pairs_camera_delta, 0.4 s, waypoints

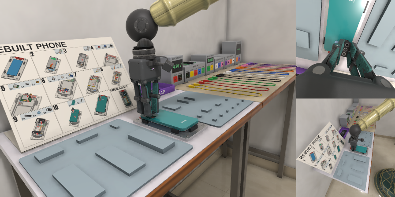R -1 26 620, 7 95 30, -70 26 -67, 19. Camera 1140, -7 -95 -29

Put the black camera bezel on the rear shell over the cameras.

position x=+4 y=+5 z=+3 rotation rx=+0.0 ry=-0.2 rz=-0.1 grip=-5
